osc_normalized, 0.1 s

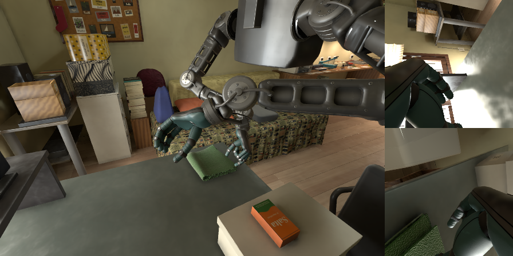R 208 92 64, 63 -15 -76, -14 94 -30, 30, tips 15 15 125, 15 78 125, 6 44 75, -10 40 66. L 535 230 299, 68 19 -70, -27 96 0, 41, tips 15 -19 124, 21 -75 125, 4 -76 125, -12 -76 122. Base. Camera 639 584 563, -38 -80 -47, -90 43 -2

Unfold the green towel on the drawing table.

[-0.006, 0.002, 0.001, 0.000, 0.000, 0.000, 0.37, 0.000, 0.000, 0.000, 0.000, 0.000, 0.000, 0.000, 0.000, 0.000, 0.000, 0.000, 0.000, 0.000, 0.000, 0.000, 0.000, 0.000, 0.000, 0.14, 0.000, 0.000, 0.000, 0.000, 0.000, 0.000, 0.000, 0.000, 0.000, 0.000, 0.000, 0.000, 0.000, 0.000, 0.000]
